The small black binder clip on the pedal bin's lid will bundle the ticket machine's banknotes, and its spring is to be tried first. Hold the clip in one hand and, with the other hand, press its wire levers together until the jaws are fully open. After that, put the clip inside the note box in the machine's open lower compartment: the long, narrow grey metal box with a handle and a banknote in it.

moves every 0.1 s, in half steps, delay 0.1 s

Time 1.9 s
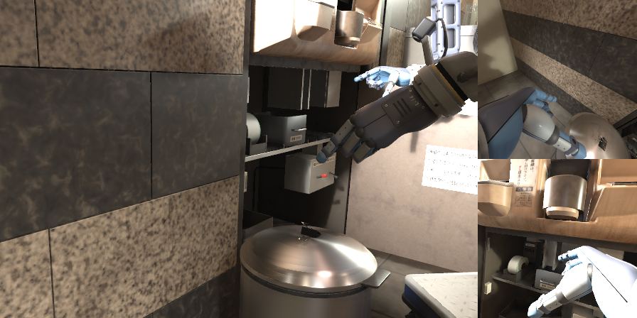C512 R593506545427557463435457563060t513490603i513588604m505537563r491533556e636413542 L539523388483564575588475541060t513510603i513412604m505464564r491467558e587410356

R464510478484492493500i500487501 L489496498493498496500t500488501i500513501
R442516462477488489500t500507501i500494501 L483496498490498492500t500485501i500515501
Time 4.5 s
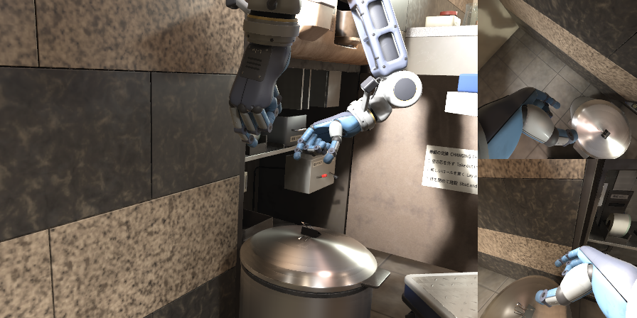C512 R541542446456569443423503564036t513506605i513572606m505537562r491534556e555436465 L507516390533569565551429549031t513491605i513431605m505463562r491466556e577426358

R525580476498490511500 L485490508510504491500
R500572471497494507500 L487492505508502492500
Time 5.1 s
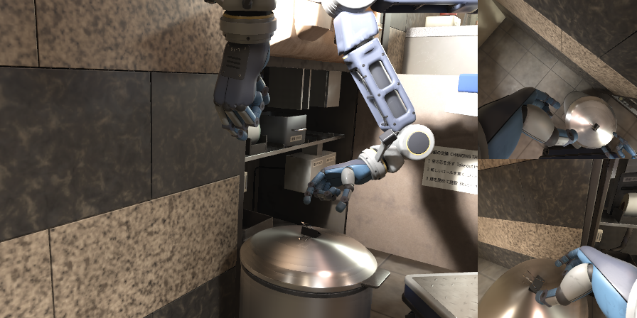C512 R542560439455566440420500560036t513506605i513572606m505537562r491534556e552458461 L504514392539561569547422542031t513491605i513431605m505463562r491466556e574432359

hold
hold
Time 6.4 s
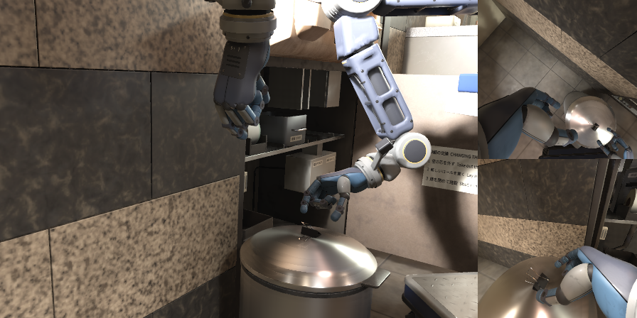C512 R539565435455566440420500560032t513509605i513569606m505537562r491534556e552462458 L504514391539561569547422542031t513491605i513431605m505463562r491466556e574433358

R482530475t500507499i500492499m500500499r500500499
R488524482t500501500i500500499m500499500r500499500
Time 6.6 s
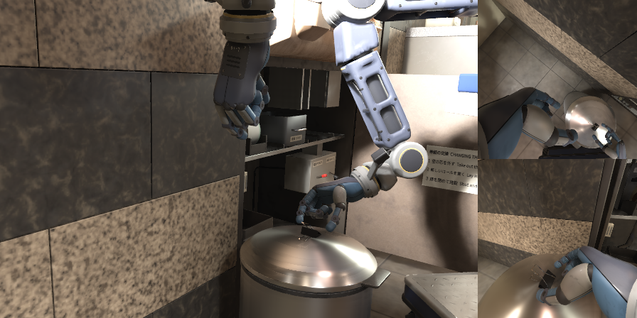C512 R536569433455566440420500560031t513509605i513567606m505537562r491534555e553465456 L504514391539561569547422542031t513491605i513431605m505463562r491466556e574433358

R493512489t500507499i500493499m500500499r500500499
Rt500498500i500504500m500500501r500499500
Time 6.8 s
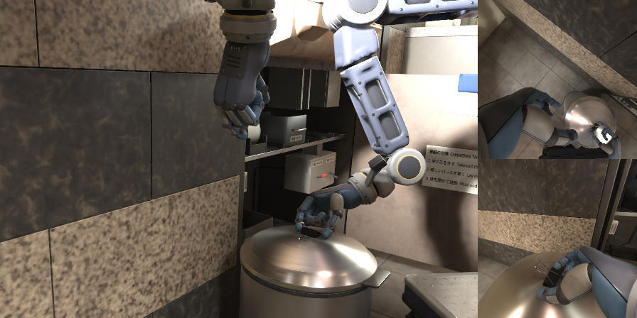C512 R536571431455566440420500560027t513512605i513565605m505536562r491534555e553466456 L504514391539561569547422542031t513491605i513431605m505463562r491466556e574433358

R500498500
Rr500500501
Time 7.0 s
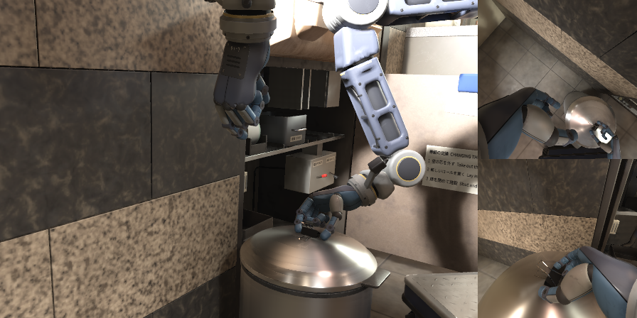C512 R535571431455566440420500560027t513512604i513566605m505537563r491534555e553466456 L504514391539561569547422542031t513491605i513431605m505463562r491466556e574433358

Rt500505500i500495500
Ri500495500
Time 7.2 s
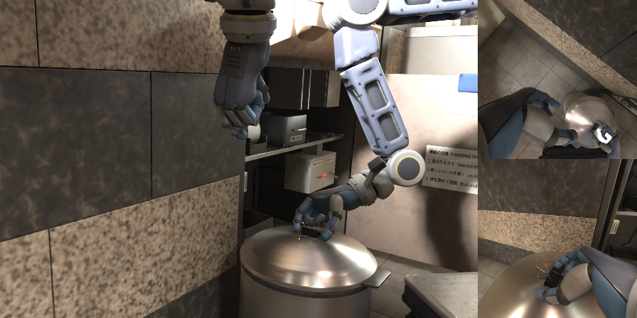C512 R535571431455566440420500560028t513511605i513567605m505537563r491534556e553466456 L504514391539561569547422542031t513491605i513431605m505463562r491466556e574433358

hold
Rt500505500i500496500
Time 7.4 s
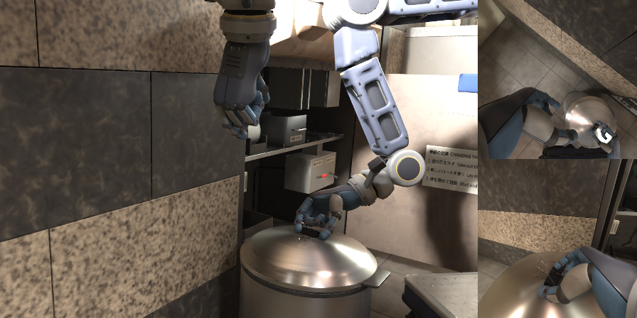C512 R535571431455566440420500560022t513515605i513563605m505537563r491534556e553466456 L504514391539561569547422542031t513491605i513431605m505463562r491466556e574433358

Ri500496500
Rt500504500i500496500
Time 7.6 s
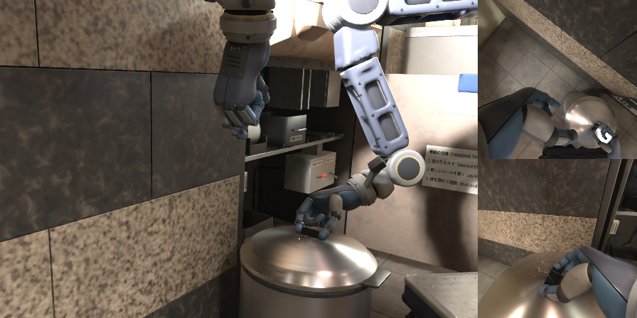C512 R535571431455566440420500560019t513518605i513561605m505537563r491534556e553466456 L504514391539561569547422542031t513491605i513431605m505463562r491466556e574433358

Rt500504500i500496500
Rt500504500i500496500
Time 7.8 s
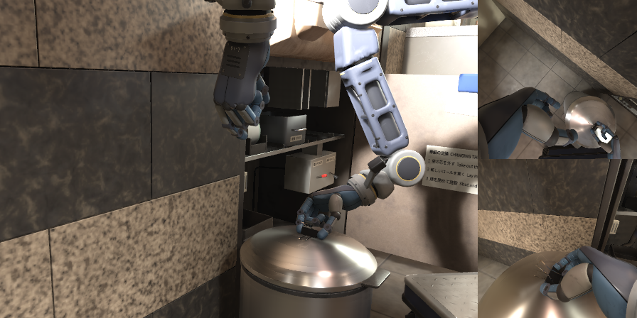C512 R535571431455566440420500560016t513519605i513559605m505537563r491534556e553466456 L504514391539561569547422542031t513491605i513431605m505463562r491466556e574433358

Rt499500500i499500500
Rt500507498i501493498m500500499r500500499
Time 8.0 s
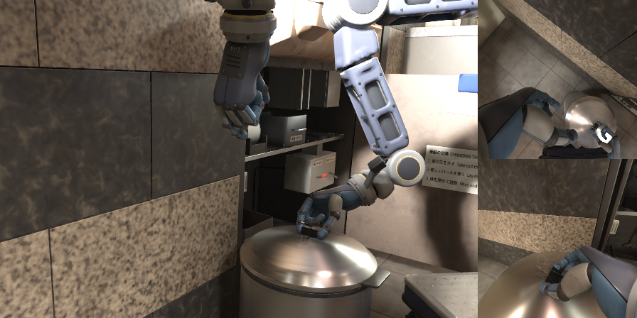C512 R535570431455566440420500560016t513519605i512559605m505537563r491534556e553466456 L504514391539561569547422542031t513491605i513431605m505463562r491466556e574433358

Rt501514496i502487496m500500497r500500497
Rt502518495i503482495
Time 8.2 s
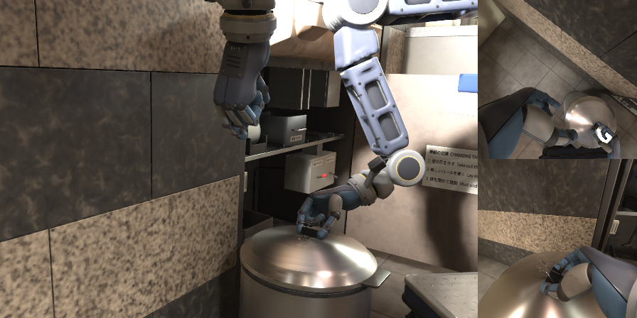C512 R535571431455566440420500560014t513521604i513558605m505537562r491534555e553466456 L504514391539561569547422542031t513491605i513431605m505463562r491466556e574433358

Rt501517495i502484495m500500497
Rt501517495i502484495m500500497r500500498
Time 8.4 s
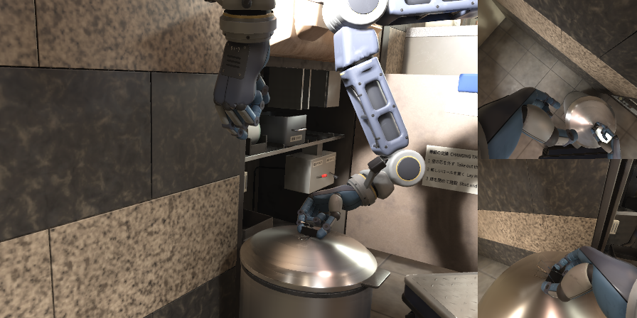C512 R535571431455566440420500560013t513521604i514557605m505537560r491534553e553466456 L504514391539561569547422542031t513491605i513431605m505463562r491466556e574433358

Rr500500498
Rm500500497r500500498
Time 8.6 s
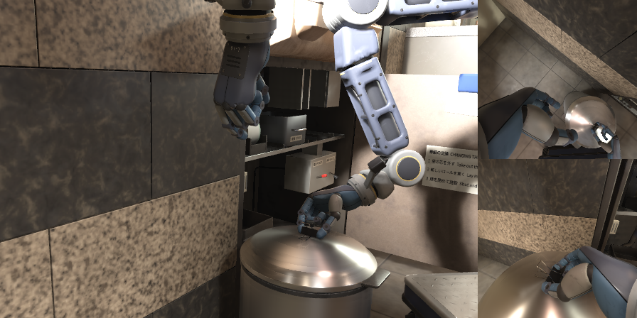C512 R535571431455566440420500560012t513522604i513557605m505537558r491534552e553466456 L504514391539561569547422542031t513491605i513431605m505463562r491466556e574433358

hold
R500494500t502517495i502484495m500500497r500500498 L500498502
R497470497500500502500 L499496504501500498500
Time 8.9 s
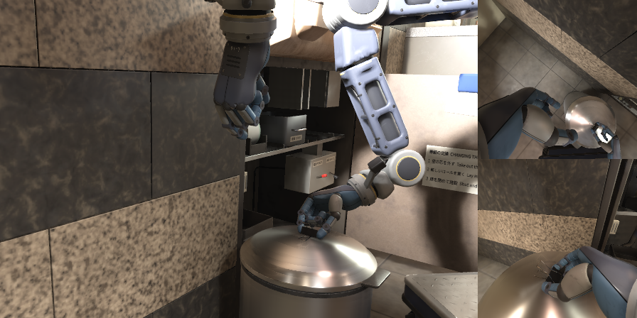C512 R535570431455566440420500560012t513522604i513557605m505537556r491534551e553466456 L504514391539561569547422542031t513491605i513431605m505463562r491466556e574433358

R492444492499500504500 L495496505503502497500
R482424486497500507500m500500498r500501498 L493494506505502497500
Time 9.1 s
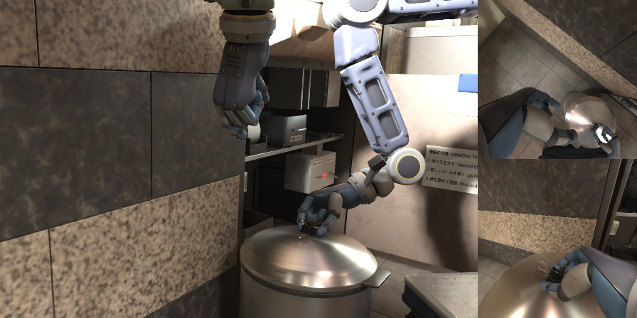C512 R535567431454566440420499560012t513522604i514556605m505537555r491534550e552461455 L504514392540560569546422542031t513491605i513431605m505463562r491466556e573434359

R473416482498500509500 L493494506507502496500
R465416473496500511500 L494494508507502494500
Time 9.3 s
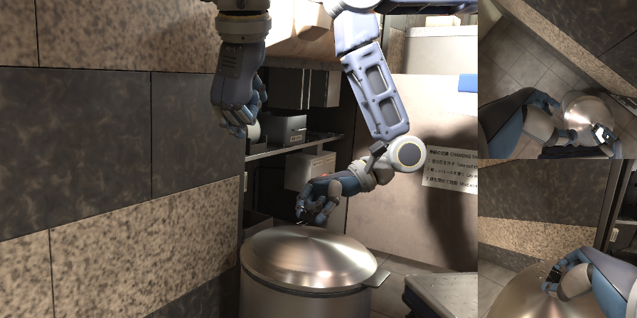C512 R533558429453564440420498560012t513522604i514556605m505537554r491534549e553453455 L503513392541558570545420540031t513491605i513431605m505463562r491466556e573436359

R460420468495500513500 L494494510507504494500
R455422465495500513500t503518495m500501499r500501499 L492494510507504496500
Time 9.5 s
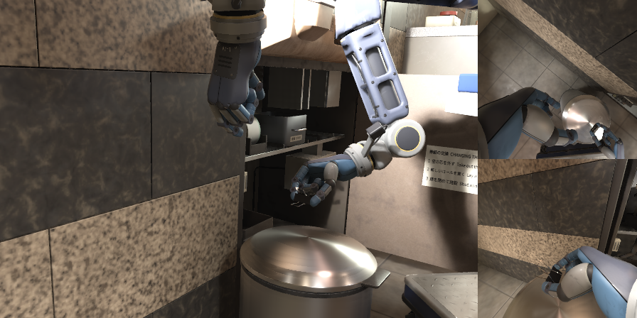C512 R528550426450561439420495560012t513522604i514556605m505537553r491535548e553447455 L502513393543555571544418537031t513491605i513431605m505463562r491466556e571438360

R453424464493500514500 L494496510507502496500
R453426464493500516500 L496498511505502497500
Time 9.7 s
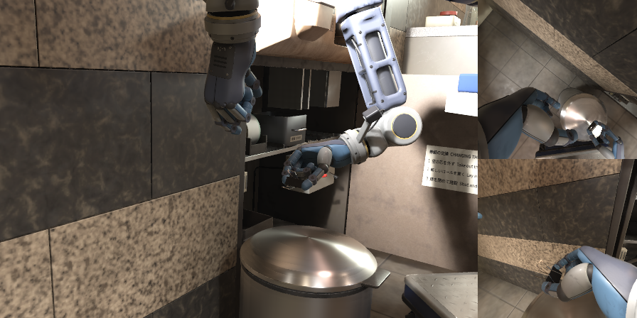C512 R523541422447558438421492560013t513522604i514556605m505537553r491535548e554440454 L501512394545553572543417534031t513491605i513431605m505463562r491466556e570441361

R455430465495500515500 L499500513505502497500
R457436467495500513500 L501502514505502497500
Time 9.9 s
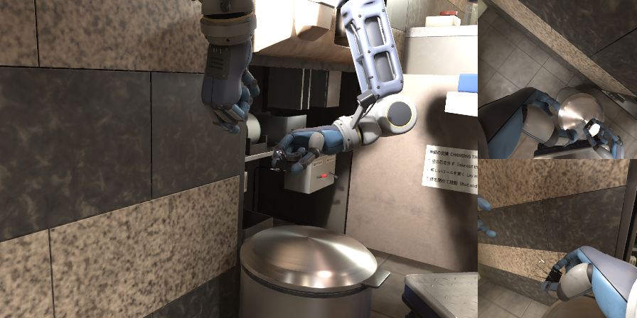C512 R518534418444553436421489561013t514522604i514557605m505538552r491536547e556436453 L501512396546551573542415532031t513491605i513431605m505463562r491466556e570442363

R463442472495500513500 L504502516
R470452476496500511500 L506502515501500498500
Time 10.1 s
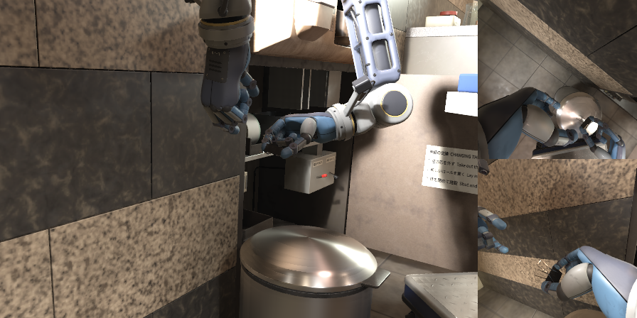C512 R513527415442549435422487561013t514522604i514557605m505538552r491536547e557432452 L501513397547549573541414530031t513491605i513431605m505463562r491466556e569443363

R475462481498500509500 L505502511501500498500
R488478491 L504502507
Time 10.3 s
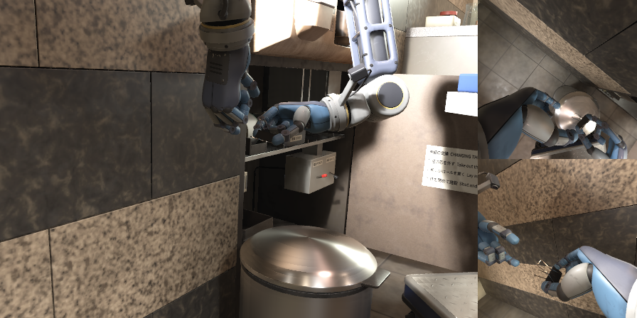C512 R510522412440546435422484561013t514522604i514557605m505538552r491536547e557430451 L501513399548548574541414530031t513491605i513431605m505463562r491466556e569443364

R497490497
hold
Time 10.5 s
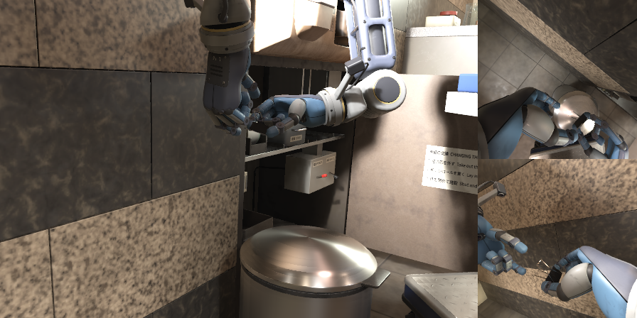C512 R509521412439545435422484561013t514522604i514557605m505538552r491536547e558429451 L502513399548548574540413530031t513491605i513431605m505463562r491466556e569443364

hold
L509506512
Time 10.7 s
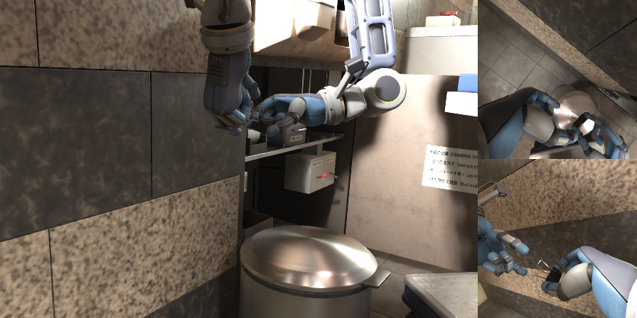C512 R509521411439545435422484561013t514522604i514557605m505538552r491536547e558429451 L502513399548548574540413530031t513491605i513431605m505463562r491466556e569443364

L516516525
L517516529
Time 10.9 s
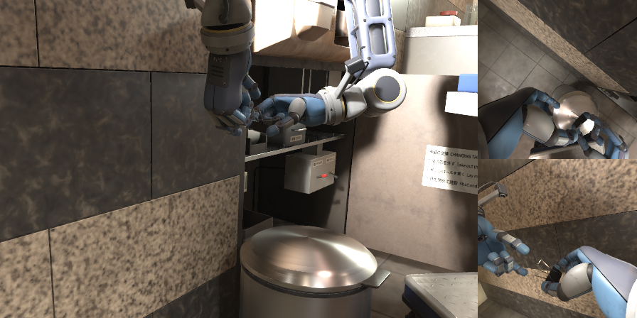C512 R509521411439545435422484561013t514522604i514557605m505538552r491536547e558429451 L503515401548548574540413530031t513491605i513431605m505463562r491466556e569443363

L514512524
L509506512
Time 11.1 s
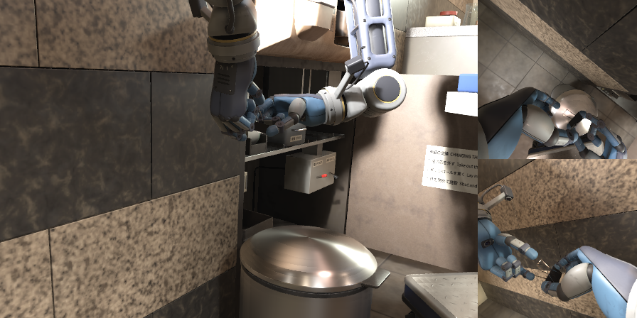C512 R509521411439545435422484561013t514522604i514557605m505538552r491536547e558429451 L504517404548548574541413530031t513491605i513431605m505463562r491466556e569442363

hold
hold
